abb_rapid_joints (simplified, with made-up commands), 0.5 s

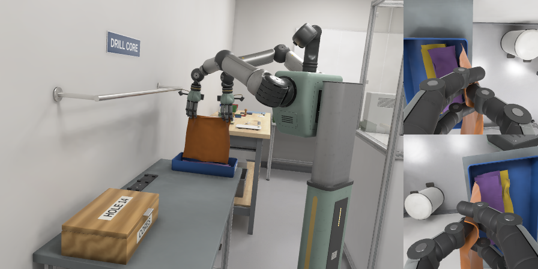R joints 126 1 -124 84 -69 39 43, 551 -29 287, -2 -11 -99, -56 83 -8, 0, tips 0 -5 144, 23 -6 144, 0 10 150, -23 -5 144. L joints 114 -4 -138 45 -63 47 -94, 727 88 286, 12 -1 -99, 54 -84 7, 0, tips 0 3 144, 23 7 143, 0 -12 150, -23 2 144. Torso joints 783. Base. Camera -808 1428 534, 72 -67 -17, -67 -74 7
T_ROB_R: MoveAbsJ [125.6,0.7,-123.6,83.6,-69.4,38.9,43.2], v10, fine, tool0;
T_ROB_R: g_MoveTo 0.0;
T_ROB_R: Set_thumb [0.0,-5.2,144.1];
T_ROB_R: Set_index [23.0,-6.1,143.6];
T_ROB_R: Set_middle [0.0,10.1,149.7];
T_ROB_R: Set_ring [-23.0,-4.7,143.8];
T_ROB_L: MoveAbsJ [114.3,-4.3,-138.2,44.6,-63.5,46.8,-93.9], v10, fine, tool0;
T_ROB_L: g_MoveTo 0.0;
T_ROB_L: Set_thumb [0.0,2.7,144.0];
T_ROB_L: Set_index [23.0,6.5,143.5];
T_ROB_L: Set_middle [0.0,-12.5,149.7];
T_ROB_L: Set_ring [-23.0,2.2,144.0];
Set_torso [783.2];
Set_base [0.0,0.0,0.0];

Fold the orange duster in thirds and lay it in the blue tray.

T_ROB_R: MoveAbsJ [125.4,0.5,-123.2,83.7,-69.9,38.6,44.5], v10, fine, tool0;
T_ROB_R: Set_thumb [0.0,6.2,138.2];
T_ROB_R: Set_index [23.0,-6.4,143.4];
T_ROB_R: Set_middle [0.0,-4.8,143.6];
T_ROB_R: Set_ring [-23.0,-5.3,143.5];
T_ROB_L: MoveAbsJ [112.6,-3.2,-135.2,44.9,-64.5,43.1,-95.5], v40, fine, tool0;
T_ROB_L: Set_thumb [0.0,-8.4,137.9];
T_ROB_L: Set_index [23.0,6.3,143.0];
T_ROB_L: Set_middle [0.0,3.5,142.8];
T_ROB_L: Set_ring [-23.0,3.1,143.0];
Set_torso [781.8];
Set_base [0.0,-0.1,0.0];
